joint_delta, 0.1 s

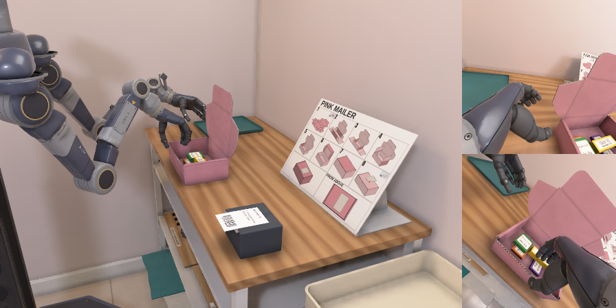R joints -37 36 -5 95 -18 -97 22, 483 63 965, 5 -4 -100, 98 19 4, 45, tips 15 17 124, 21 76 126, 4 77 126, -13 76 122, -28 79 109. L joints 33 41 -6 69 62 -77 -1, 625 276 988, 16 -79 -59, -99 -12 -10, 62, tips 15 -9 125, 21 -85 126, 4 -85 125, -13 -86 122, -28 -88 109. Torso joints 591. Base. Camera 241 -1146 1419, 33 87 -38, 94 -35 0

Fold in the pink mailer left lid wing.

R452524508416487501613499t500500500i500500500m500500500r500500500l500500500 L470547524378536539506500t500500500i500500500m500500500r500500500l500500499 B500500500
